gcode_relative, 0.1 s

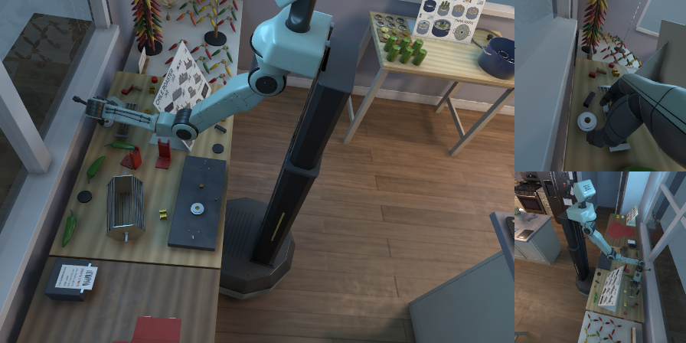R 738 -63 68, 32 -7 -95, -22 -98 0, 43, tips 19 14 149, 19 98 150, 8 53 90, -13 49 80. Base. Camera -6 910 1352, 3 -58 -81, -96 -25 15

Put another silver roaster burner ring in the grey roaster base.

G91 G1 X1.6 Y-0.5 Z-3.5 A0.1 B-0.3 C-0.8 S42.6
